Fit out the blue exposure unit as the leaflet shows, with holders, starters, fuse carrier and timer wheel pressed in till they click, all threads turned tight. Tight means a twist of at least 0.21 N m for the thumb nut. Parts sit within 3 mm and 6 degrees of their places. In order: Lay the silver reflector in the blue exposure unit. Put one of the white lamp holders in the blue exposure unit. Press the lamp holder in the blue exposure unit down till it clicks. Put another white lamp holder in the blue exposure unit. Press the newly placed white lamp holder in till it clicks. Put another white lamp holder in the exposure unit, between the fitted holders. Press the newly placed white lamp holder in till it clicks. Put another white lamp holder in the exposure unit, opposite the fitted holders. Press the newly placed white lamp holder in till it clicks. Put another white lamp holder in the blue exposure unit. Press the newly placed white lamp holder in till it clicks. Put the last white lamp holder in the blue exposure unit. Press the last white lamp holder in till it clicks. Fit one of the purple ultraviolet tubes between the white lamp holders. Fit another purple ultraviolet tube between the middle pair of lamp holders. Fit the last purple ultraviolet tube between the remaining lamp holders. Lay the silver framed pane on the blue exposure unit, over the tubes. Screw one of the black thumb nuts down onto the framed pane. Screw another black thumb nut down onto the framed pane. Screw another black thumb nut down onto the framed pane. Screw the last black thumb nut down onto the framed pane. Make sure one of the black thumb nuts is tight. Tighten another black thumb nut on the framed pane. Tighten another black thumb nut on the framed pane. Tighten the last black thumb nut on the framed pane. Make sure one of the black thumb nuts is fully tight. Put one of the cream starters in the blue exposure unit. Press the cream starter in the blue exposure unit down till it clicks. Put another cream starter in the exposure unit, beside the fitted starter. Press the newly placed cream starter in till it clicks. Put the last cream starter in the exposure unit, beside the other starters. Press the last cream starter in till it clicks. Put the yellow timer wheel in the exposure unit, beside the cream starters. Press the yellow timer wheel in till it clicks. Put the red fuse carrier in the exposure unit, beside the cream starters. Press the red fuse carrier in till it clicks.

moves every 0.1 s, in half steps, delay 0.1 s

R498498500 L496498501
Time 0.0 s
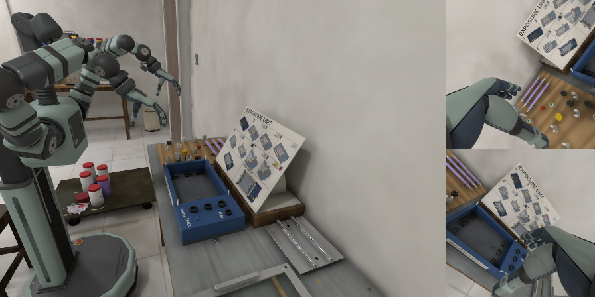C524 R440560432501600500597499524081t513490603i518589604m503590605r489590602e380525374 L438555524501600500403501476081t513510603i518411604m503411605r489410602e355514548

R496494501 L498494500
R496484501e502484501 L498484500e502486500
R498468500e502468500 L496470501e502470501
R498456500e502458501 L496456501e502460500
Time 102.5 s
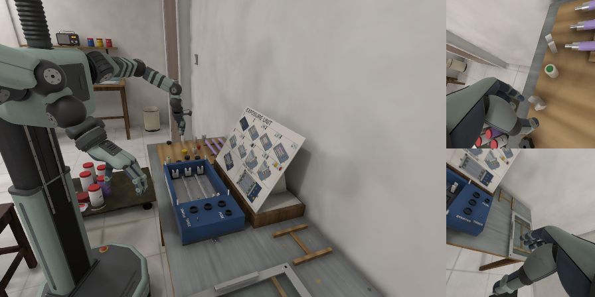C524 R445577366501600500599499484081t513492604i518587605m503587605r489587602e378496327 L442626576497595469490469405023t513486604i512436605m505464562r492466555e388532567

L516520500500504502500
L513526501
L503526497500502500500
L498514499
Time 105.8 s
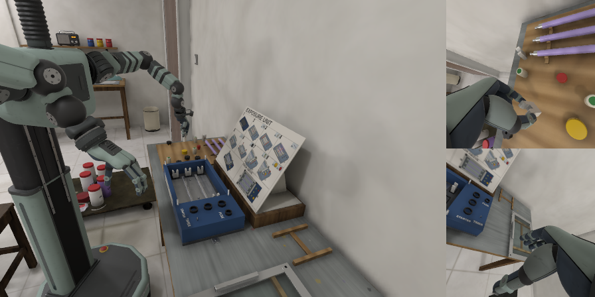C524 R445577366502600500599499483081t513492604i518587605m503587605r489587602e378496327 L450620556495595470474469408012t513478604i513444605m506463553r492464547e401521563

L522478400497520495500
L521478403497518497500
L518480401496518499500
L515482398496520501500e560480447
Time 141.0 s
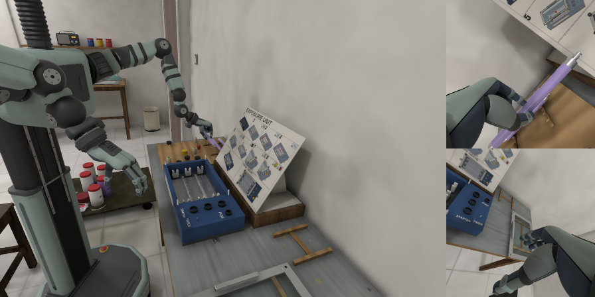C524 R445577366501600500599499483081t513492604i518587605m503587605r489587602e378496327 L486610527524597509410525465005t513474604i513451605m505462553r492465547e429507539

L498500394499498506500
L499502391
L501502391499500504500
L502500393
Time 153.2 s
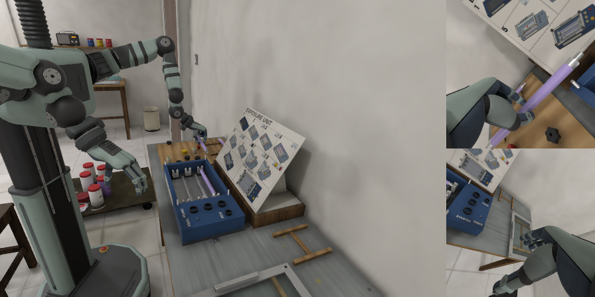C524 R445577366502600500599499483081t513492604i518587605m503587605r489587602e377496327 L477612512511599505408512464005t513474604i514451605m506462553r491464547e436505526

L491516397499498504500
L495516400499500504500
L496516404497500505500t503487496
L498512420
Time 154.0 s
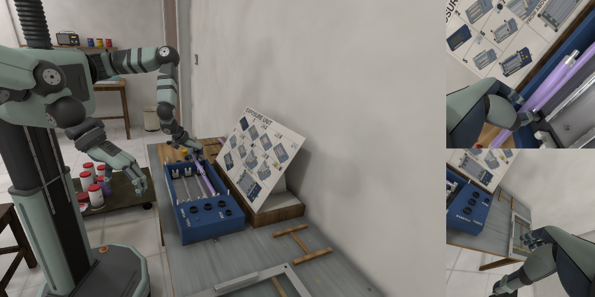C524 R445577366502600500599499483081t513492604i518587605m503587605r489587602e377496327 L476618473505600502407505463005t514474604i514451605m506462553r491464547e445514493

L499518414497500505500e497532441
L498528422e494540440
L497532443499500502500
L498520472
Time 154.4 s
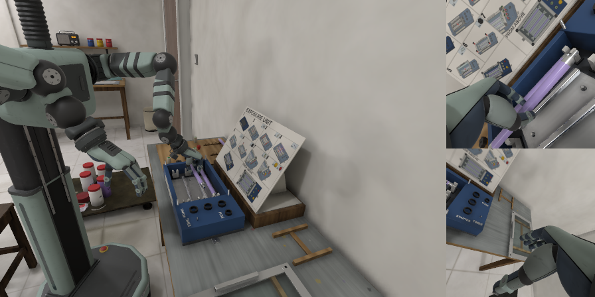C524 R445577366501600501599499483081t513492604i518587605m503587605r489587602e377496327 L476623456502600500407502463005t514474604i514451605m506462553r491464547e444521480

L499504494
hold
hold
Lt500487496
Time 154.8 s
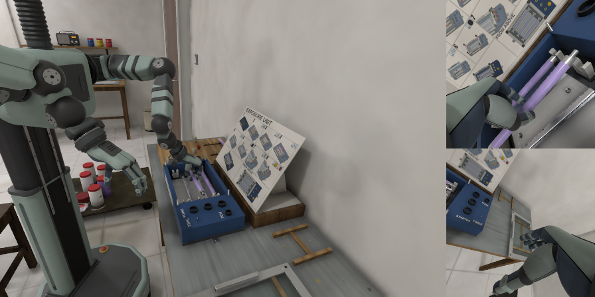C524 R445577366502600500599499484081t513492604i518587605m503587605r489587602e377496327 L476626452502600500407501463005t514474604i514451605m506462553r491464547e444523477

hold
L499500502
L499500504
hold
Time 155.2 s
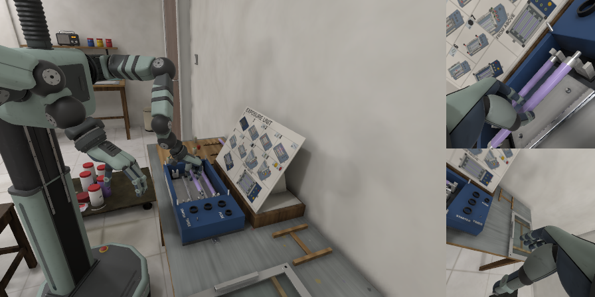C524 R445577365501600501599499483081t513492604i518587605m503587605r489587602e377496327 L476626452502600499407501463005t513474604i514451605m506462553r491464547e444523477

hold
hold
hold
L496502501500502500500
L494506501
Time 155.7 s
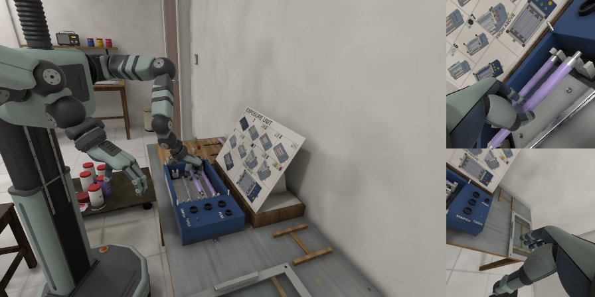C524 R445577366501600501599499484081t513492604i518587605m503587605r489587602e377496327 L476626452502600499407501463005t513474604i514451605m506462553r491464547e444523477

L495512503500502500500
L499518502
L499520502
L499516502
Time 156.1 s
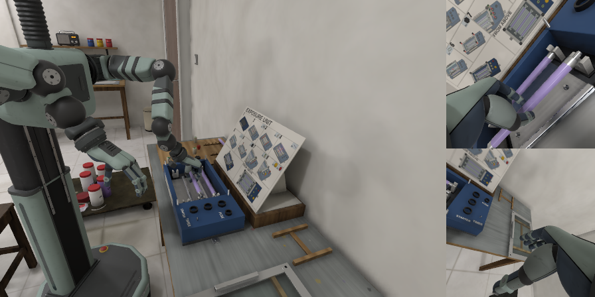C524 R445577366502600501599499483081t513492604i518587605m503587605r489587602e377496327 L476629452502600500407501464005t513474604i514451605m506462553r491464547e444526477

L499514502
L498510500
L498504500
hold
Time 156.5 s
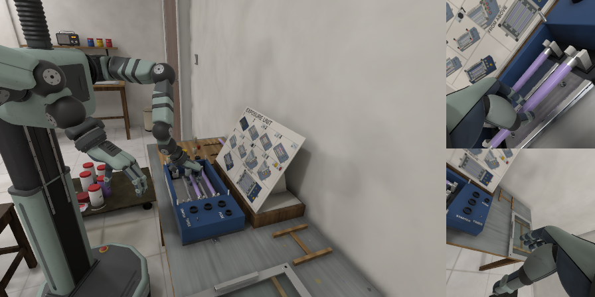C524 R445577366501600501599499483081t513492604i518587605m503587605r489587602e377496327 L476632452502600500407501464005t513474604i514451605m506462553r491464547e444528476

hold
Lt501490497i501508497
Lt500497499i500503499
L497496503t500501500i500499500
hold
L499498502t500501500
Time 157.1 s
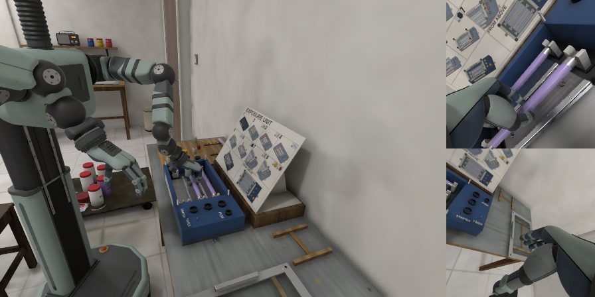C524 R445577366501600501599499484081t513492604i518587605m503587605r489587602e377496327 L476632452502600500407501464006t513475604i513450605m506462553r491464547e444528476

L499496502t500501500i500500499
L499484502t500503500i500497500
L499466502t500507500i499491500m500501502r500501502
L499446502t500507500i499490500m500500504r500501504
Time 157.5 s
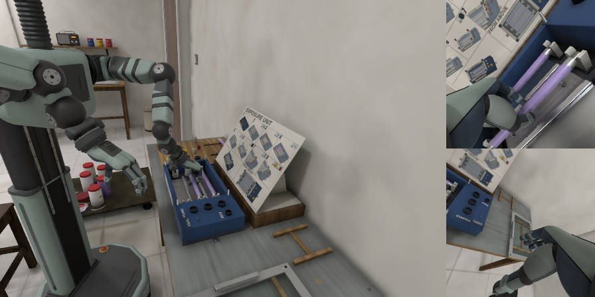C524 R445577366501600501599499484081t513492604i518587605m503587605r489587602e377496327 L476631452502600500407501464009t513476604i513448605m506462553r491464547e444527476

L499428506501500498500t500505500i500493500m500502506r500501504
L503418524501500496500t500501500i500497500m500501506r501501505
L508420543501500496500m500500506r501501504
L513450575503498497500r500501504
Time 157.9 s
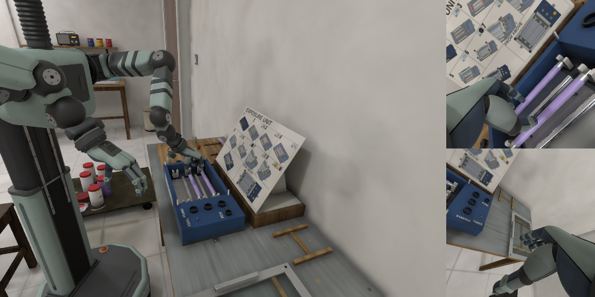C524 R445577365502600501599499483081t513492604i518587605m503587605r489587602e377496327 L476616454503600500407503464018t513483604i513439605m506464558r491465552e444515480

L515486599506498499500r500500502e505484573
L520506604505500497500
L523514601
L523518599501502496500
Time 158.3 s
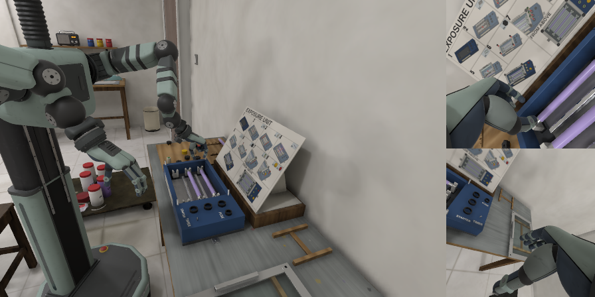C524 R445577366502600501599499484081t513492604i518587605m503587605r489587602e378496327 L480610473506600503407507464018t513482604i513439605m506463562r492466555e444509495

L523516597501502494500
L525514601503500493500
L530512602504498491500
L530514602502498491500
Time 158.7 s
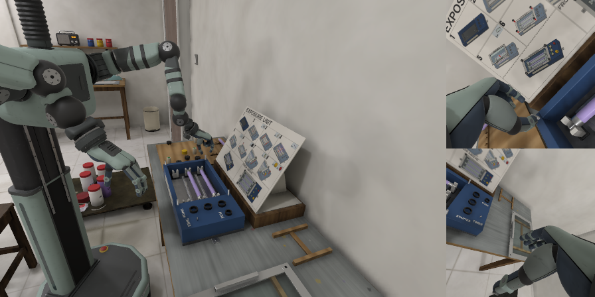C524 R445577366502600501599499483081t513492604i518587605m503587605r489587602e377496327 L486614495510599505407511464018t513482604i513439605m506463562r492466555e442509512

L527516600501500494500
L526514597501502494500
L528512594502502491500
L526514597502502491500
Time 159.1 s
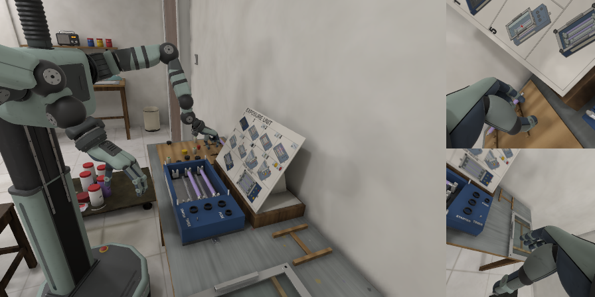C524 R445577366501600500599499484081t513492604i518587605m503587605r489587602e377496327 L493618518515599507408516464018t513482604i513439605m506463562r492466555e438511525

L525516599501500494500
L525516597501500494500
L525516597503500493500
L525518599503500493500
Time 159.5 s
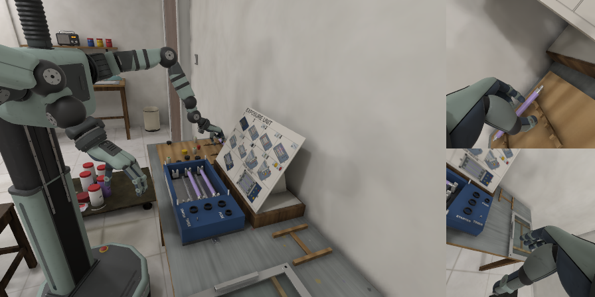C524 R445577366501600500599499484081t513492604i518587605m503587605r489587602e377496327 L499621539520598508409522465018t513482604i513439605m506463562r492466555e436516532

L524518595503500493500
L522522585503500493500
L516526570
L507516537
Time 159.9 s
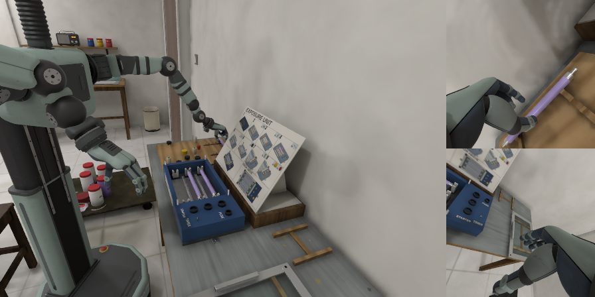C524 R445577366501600500599499484081t513492604i518587605m503587605r489587602e377496327 L505626561524596511410526466018t513482604i513439605m506463562r492466555e434527536

L500504510500500498500
hold
hold
hold
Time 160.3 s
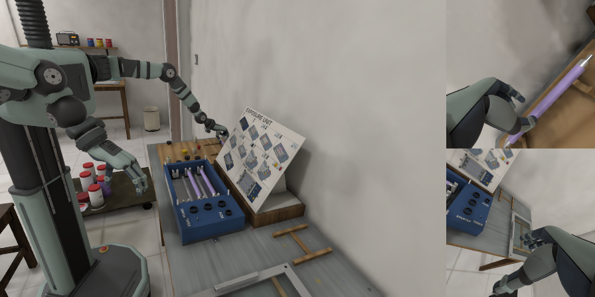C524 R445577366501600500599499483081t513492604i518587605m503587605r489587602e377496327 L506629566525596511410527466018t513482604i513439605m506463562r492466555e433533536

hold
L498498499
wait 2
L506508488t500499500i500501500
L513520478t500498500i500502500
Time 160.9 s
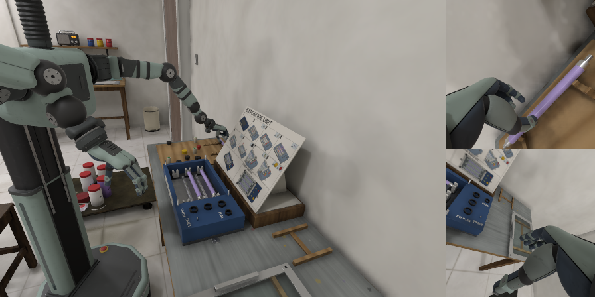C524 R445577366501600500599499484081t513492604i518587605m503587605r489587602e377496327 L506628566525596511410527466018t513482604i513439605m506463562r492466555e433532536

L510528483t500493499i500507499m500500499r500500499
L503528493t500501500i500499500m499500500r500500501
L498518499t500496499i500504499r500500499
Lt500502501i500498501m500500501r500500501
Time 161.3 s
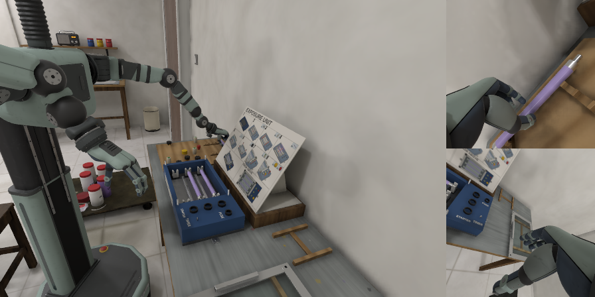C524 R445577366501600500599499483081t513492604i518587605m503587605r489587602e377496327 L509634563525596511410527466013t513478604i513443605m505463561r492466555e434539533

hold
hold
Lt500501500
hold
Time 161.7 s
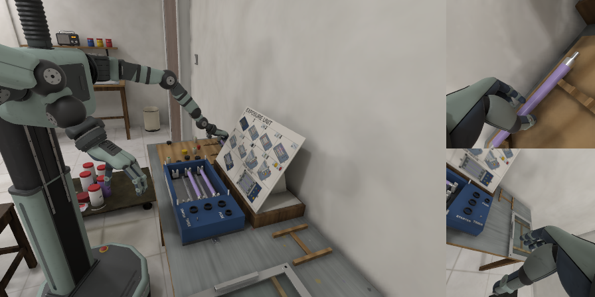C524 R445577366502600500599499483081t513492604i518587605m503587605r489587602e377496327 L509635563525596511410527466016t513480605i513441606m505463562r492466556e434540533

Lt500495500i500505500
L498498499i500506500
Lt500495500i500507500
Lt500495500i500507500
Lt500495500i501507500
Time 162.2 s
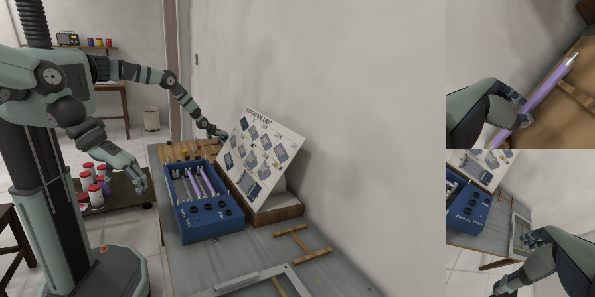C524 R445577366501600500599499483081t513492604i518587605m503587605r489587602e377496327 L509635563525596511410527466009t513476605i513446606m506463562r492466556e434540533

Li501504500
L498500500t500497499i501506498
L498500500t501492497i502511496m500500498r500500498
Lt501487495i502515494m500500497
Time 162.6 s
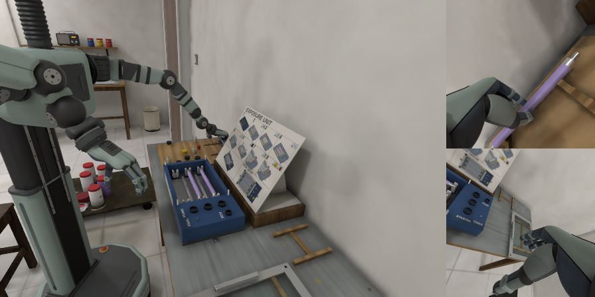C524 R445577366501600500599499484081t513492604i518587605m503587605r489587602e377496327 L509635563525596511410527466005t513474605i513449606m505463562r492466556e434540533

Lr500500497
L498494499t501486495m500500497
L498486499t501486496m500500497r500500498
L498472500r500500498
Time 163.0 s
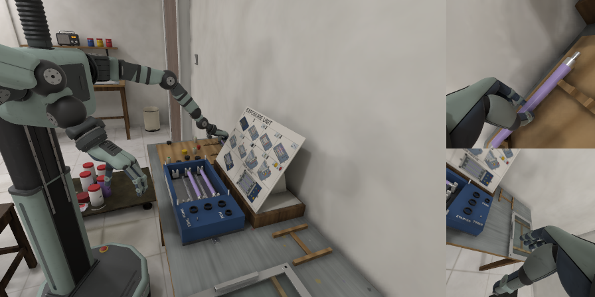C524 R445577366501600500599499483081t513492604i518587605m503587605r489587602e377496327 L509635563525596511410527466004t513474604i513451605m506463559r492466553e434540533

L498458500
L498460499m500500497r500500498
L496480499
Lr500500498
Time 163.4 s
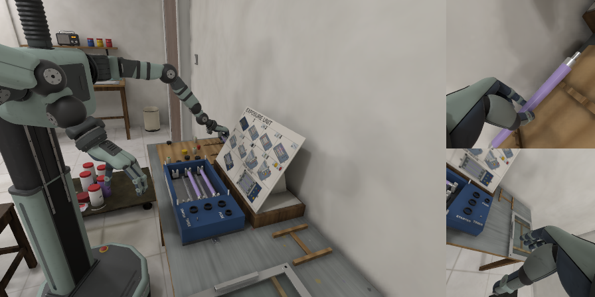C524 R445577366501600500599499484081t513492604i518587605m503587605r489587602e377496327 L509628563525596511410527466004t513474604i513451605m506463557r492466551e435533534

L498498500m500500498r500500498
hold
L497472497500500502500e496478511
Re502500501 L494430493499500504500m500499499r500499499e490432519
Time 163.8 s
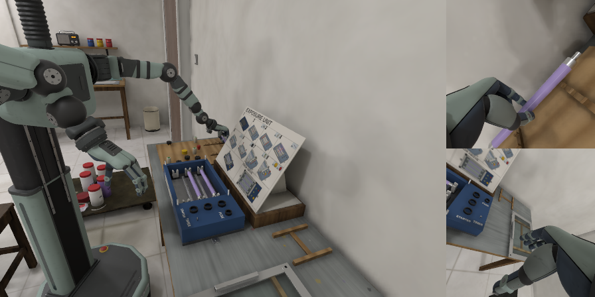C524 R445577366501600500599499483081t513492604i518587605m503587605r489587602e377496327 L509628563525596511410527466005t513474604i513451605m506463554r492466549e435532535

L478414476497500507500
L456428453496500509500
L444452435496500509500
L436478427498500511500t502486496r500499499
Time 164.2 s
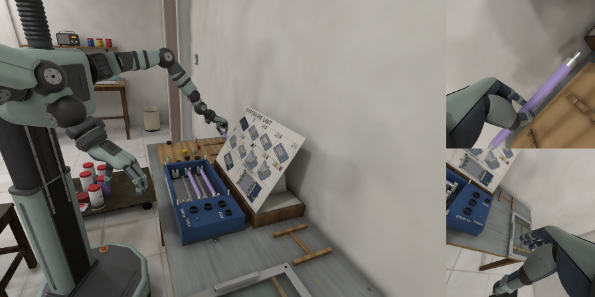C524 R445577366501600500599499483081t513492604i518587605m503587605r489587602e377496327 L504613557521597509409522465005t513474604i513451605m506462553r492465548e431514538

L432492421498500511500
L434498421496500509500
L432500421496500509500
L432498419496500509500
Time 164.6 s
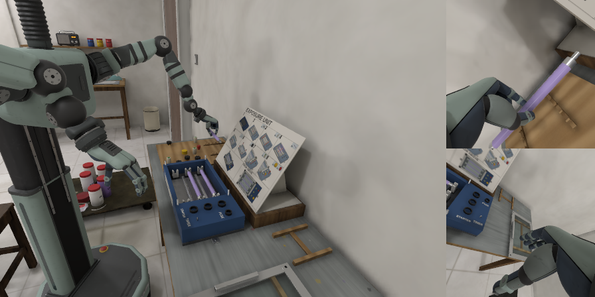C524 R445577366501600500599499484081t513492604i518587605m503587605r489587602e377496327 L490611540514599507408515465005t513474605i513451605m506462553r492464547e429504537

L431500422496500511500
L427504423497500513500
L428506420497500513500
L438506418497500513500
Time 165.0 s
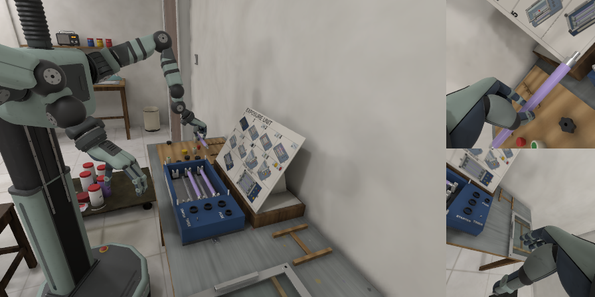C524 R445577366501600500599499483081t513492604i518587605m503587605r489587602e377496327 L474611522506600504407507465005t513474605i513451605m506462553r492464547e431499531

L451506413498498511500e536508432
L462508408498498509500e538514415
L474512403498500509500e535516404
L486514403498500509500
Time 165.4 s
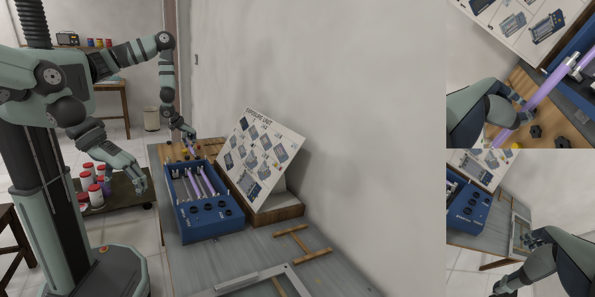C524 R445577366501600500599499483081t513492604i518587605m503587605r489587602e378496327 L463613502498600501407498464005t513474605i513451605m506462553r492464547e438500516

L495514399496498507500
L502512395493500506500
L504512394495500505500
L503514399496500507500
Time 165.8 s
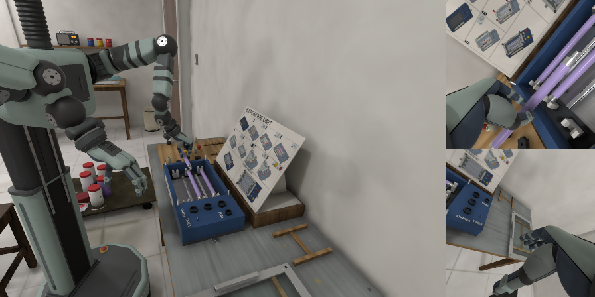C524 R445577366501600500599499483081t513492604i518587605m503587605r489587602e377496327 L462616479492600498407492464005t513474605i513451605m506462553r492464547e443504496

L500518402496500507500
L500520402496500507500
L500524412496500507500
L499530434497500507500
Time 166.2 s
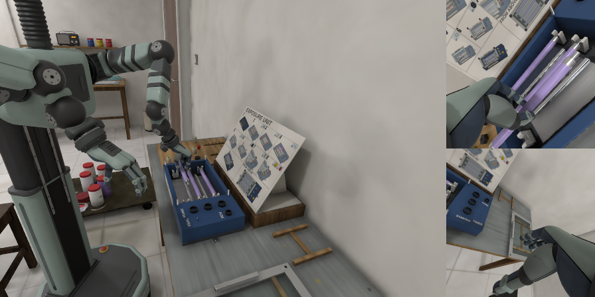C524 R445577366501600500599499483081t513492604i518587605m503587605r489587602e377496327 L462620456486599495408486465005t513474605i513451605m506462553r492464547e443510479

L497526462
L499512486
hold
hold
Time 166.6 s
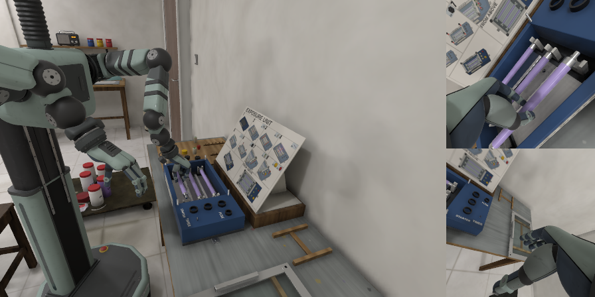C524 R445577365501600501599499483081t513492604i518587605m503587605r489587602e377496327 L462625446483598494408482465005t513474605i513451605m506462553r492464547e442516472

hold
hold
hold
L499498504
